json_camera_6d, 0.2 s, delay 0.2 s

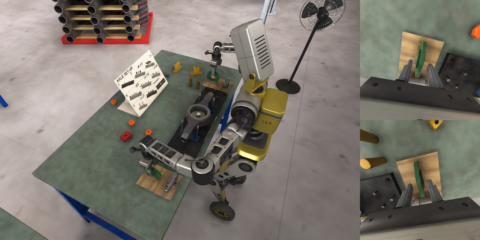R 265 -376 1705, -1 68 74, 44 -66 61, 38. L -147 245 1133, -1 68 74, 44 -66 61, 38. Base. Camera 1933, 1 -68 -74
{"right": {"position": [0.265, -0.376, 1.705], "rotation": [-0.899, -0.328, 0.290, 0.438, -0.661, 0.610], "gripper": 0.038}, "left": {"position": [-0.147, 0.245, 1.133], "rotation": [-0.900, -0.327, 0.287, 0.435, -0.661, 0.612], "gripper": 0.038}, "base": [0.000, 0.000, 0.000]}

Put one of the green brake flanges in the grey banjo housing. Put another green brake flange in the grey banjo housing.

{"right": {"position": [0.265, -0.375, 1.706], "rotation": [-0.899, -0.330, 0.288, 0.438, -0.665, 0.605], "gripper": 0.000}, "left": {"position": [-0.147, 0.246, 1.134], "rotation": [-0.900, -0.328, 0.286, 0.435, -0.661, 0.612], "gripper": 0.000}, "base": [0.000, 0.000, 0.000]}
